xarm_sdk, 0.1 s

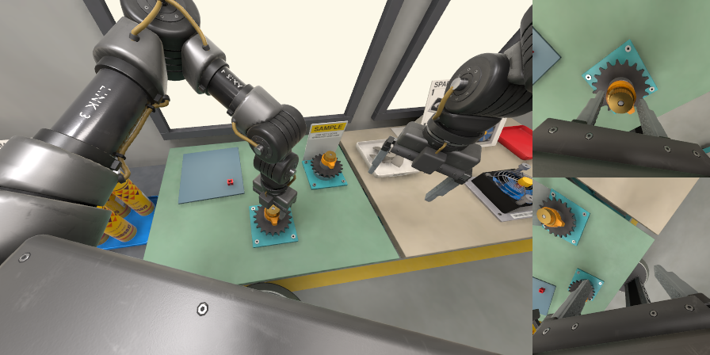R 420 -221 1106, 0 0 -100, -42 -91 0, 110. L 380 52 935, 0 0 -100, -44 -90 0, 58. Camera 122 16 1436, 59 13 -80, 22 -98 0
right.set_servo_cartesian([420.0, -221.3, 1105.7, -179.9, 0.2, -25.0])
right.set_gripper_position(850)
left.set_servo_cartesian([379.6, 52.1, 935.0, 179.9, 0.0, -26.2])
left.set_gripper_position(447)

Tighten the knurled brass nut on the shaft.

right.set_servo_cartesian([420.2, -220.8, 1105.7, -179.9, 0.2, -25.0])
left.set_servo_cartesian([379.9, 52.3, 934.9, 179.9, 0.0, 5.0])
